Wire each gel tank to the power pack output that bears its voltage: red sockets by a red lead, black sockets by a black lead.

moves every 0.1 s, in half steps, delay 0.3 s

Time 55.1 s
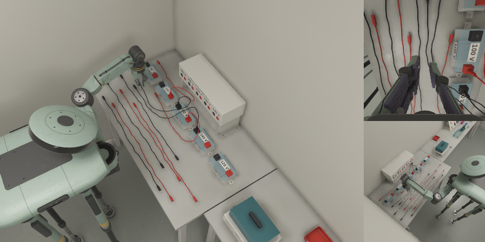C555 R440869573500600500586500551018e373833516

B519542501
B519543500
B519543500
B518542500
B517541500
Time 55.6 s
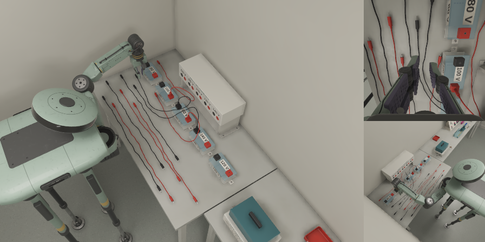C555 R437869596500600500586500551018e370833539

B517540500
B517538500
B516535500
B513531500
B511526500
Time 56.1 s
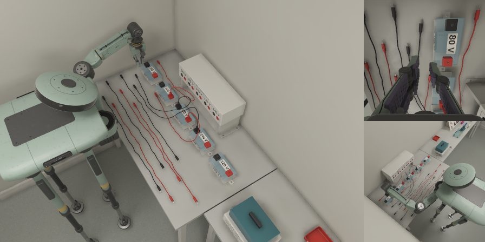C555 R433869620500600500586500551018e367833563

B510522500
B508518500
B505513500
B503508500
hold
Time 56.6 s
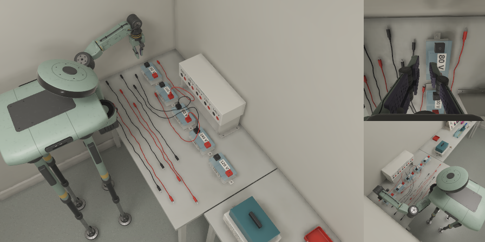C555 R431869637500600500586500551018e364833580

hold
hold
hold
hold
R523508519
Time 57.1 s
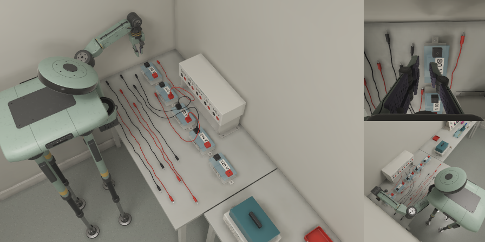C555 R431869640500600500586500551018e364833584

R546514539
R563522553
R571528562e591514532
R574538561e596518528
R572546557e595522522
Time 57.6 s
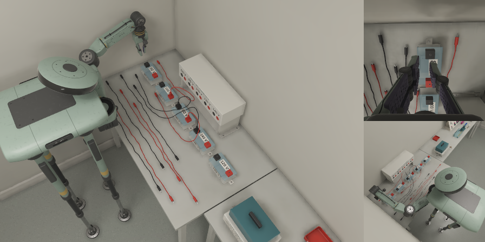C555 R437871645500600499586500551018e369834587

R560554546
R547556537
R534550525
R521538515
R510522507
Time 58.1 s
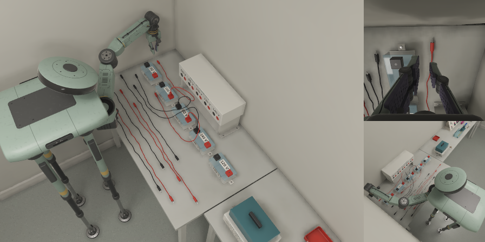C555 R455882659500600499586501551018e394840594

hold
hold
hold
R501530498
R502560494500498500500
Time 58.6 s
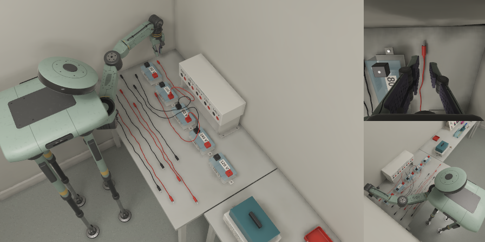C555 R459889662500600500586500551018e400844595

R502576494e476534505
R502572497e483528503
R500560497
R501546498500500497500
R500530500
